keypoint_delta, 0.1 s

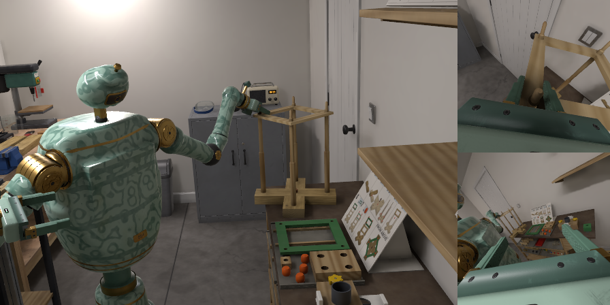R -430 424 1008, 83 7 55, 53 23 -82, 110. L 131 477 2133, 70 50 50, 58 0 -81, 37. Base. Camera 911, -2 30 95, 100 7 0

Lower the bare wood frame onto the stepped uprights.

R500500500 L499552501494500506506501490 B500500500
